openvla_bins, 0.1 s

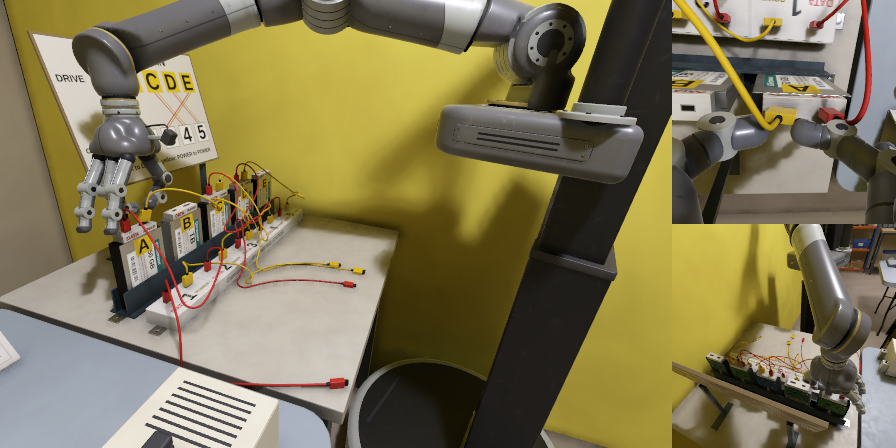R -385 -29 656, 2 96 29, -27 28 -92, 16, tips 0 -24 160, 30 95 177, 0 15 161, -30 95 177. Base. Camera 454, 8 -92 -39

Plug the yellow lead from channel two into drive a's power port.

127 128 128 130 128 128 0 128 128 128 128 128 128 128 128 128 128 128 128 128 128 128
